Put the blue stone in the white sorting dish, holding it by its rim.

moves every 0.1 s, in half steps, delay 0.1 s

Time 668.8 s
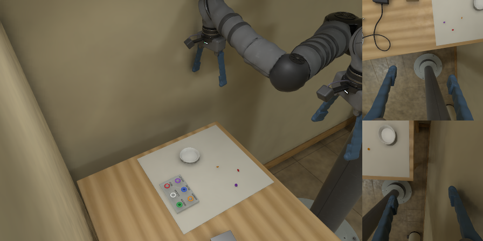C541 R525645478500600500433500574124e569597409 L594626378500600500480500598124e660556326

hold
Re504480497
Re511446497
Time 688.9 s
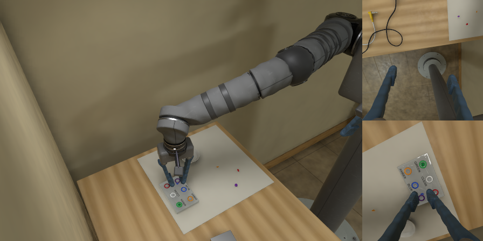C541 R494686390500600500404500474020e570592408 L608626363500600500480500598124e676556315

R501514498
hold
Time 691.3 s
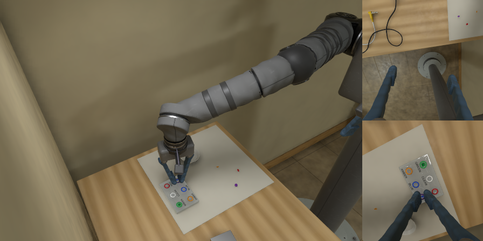C541 R494684390500600500404500474007e571590408 L608626363500600500480500598124e676556315

R508494524
R517490551
R529486584
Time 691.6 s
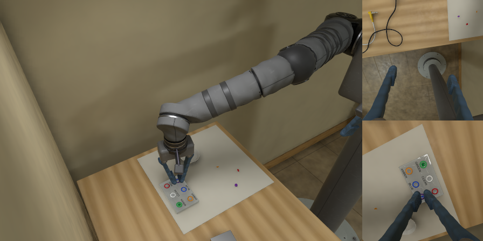C541 R494684391500600500404500474007e571590408 L608626363500600500480500598124e676556315

R537486604
R542498616
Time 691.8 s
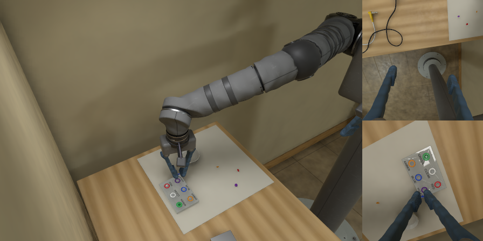C541 R497682399500600499404499474007e574582407 L608626363500600500480500598124e676556315

R542510616
R535522599
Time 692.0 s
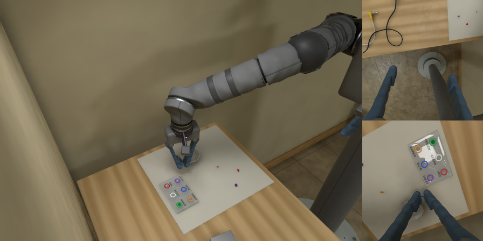C541 R501682409499600499404499474007e576578407 L608626363500600500480500598124e676556315

R525530574
R515534541
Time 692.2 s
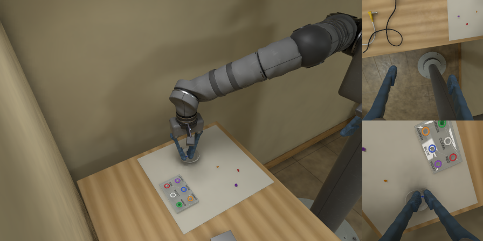C541 R504684417500600499404499474007e575576408 L608626363500600500480500598124e676556315

R508534520
R502528505
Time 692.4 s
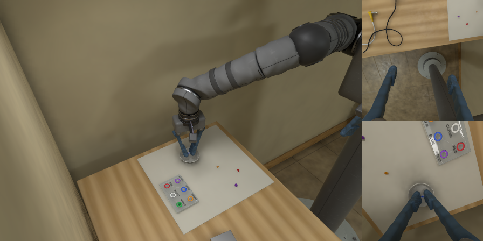C541 R505686420500600499404500474007e575577408 L608626363500600500480500598124e676556315

R501522503
hold
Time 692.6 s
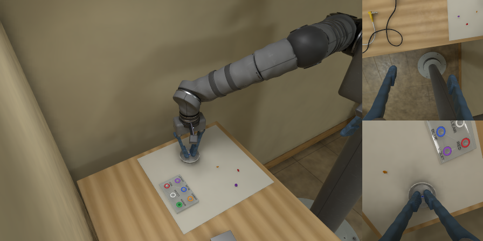C541 R505689421500600500404500474007e574578408 L608626363500600500480500598124e676556315

R500506500
hold
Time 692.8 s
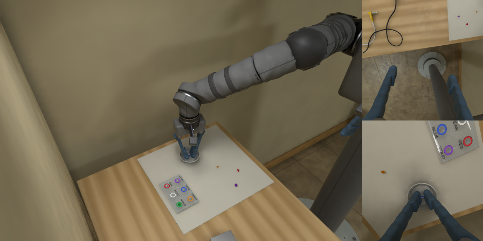C541 R505690421500600500404500474007e574579408 L608626363500600500480500598124e676556315

hold
hold
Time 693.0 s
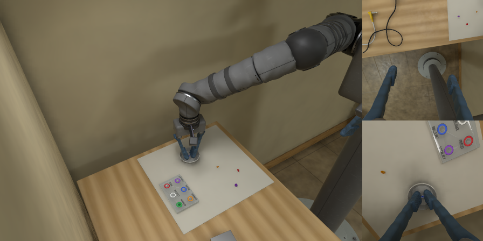C541 R505690421500600500404500474007e574580408 L608626363500600500480500598124e676556315

R500500500500500500509
hold
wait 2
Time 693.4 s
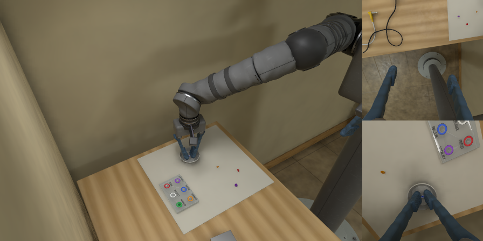C541 R505690421500600500404500474007e574580408 L608626363500600500480500598124e676556315

hold
hold
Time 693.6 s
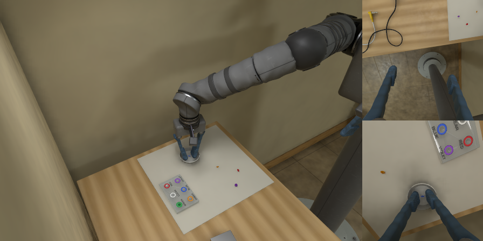C541 R505690421500600500404500474016e574580408 L608626363500600500480500598124e676556315

R500498500
R500486500
R498470499500500500534
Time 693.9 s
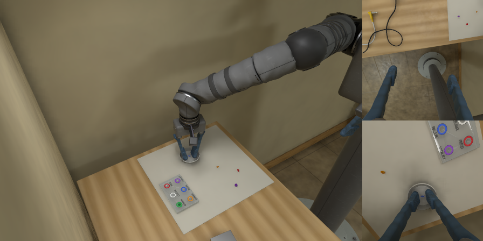C541 R505690421500600500404500474016e574579408 L608626363500600500480500598124e676556315

R498440495
R496414487e519448503
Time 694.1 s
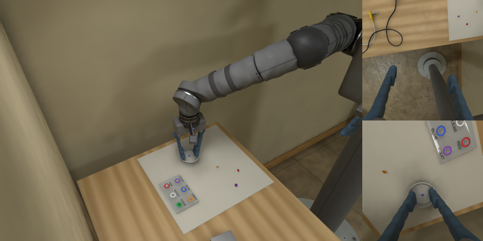C541 R505686421500600500404500474050e575577408 L608626363500600500480500598124e676556315

R491400473
R487402464
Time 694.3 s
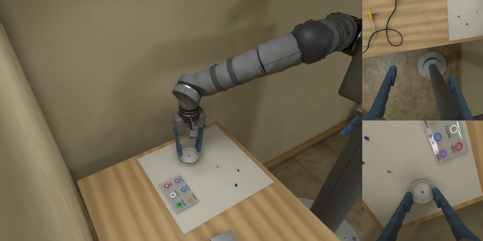C541 R504677419500600500404500474050e577572408 L608626363500600500480500598124e676556315

R490432468
hold
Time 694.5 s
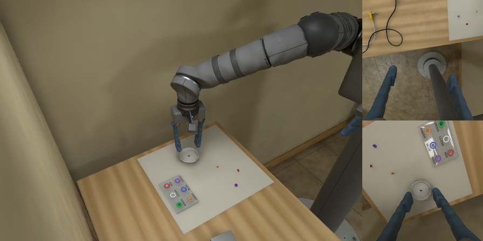C541 R503670416500600500404500473050e579570408 L608626363500600500480500598124e676556315

hold
hold
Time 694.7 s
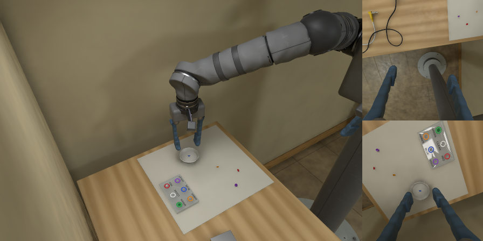C541 R503669415500600500404500474050e579569408 L608626363500600500480500598124e676556315

hold
hold
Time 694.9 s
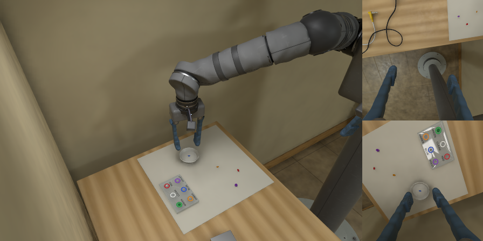C541 R503669415500600500404500474050e579569408 L608626363500600500480500598124e676556315

hold
hold
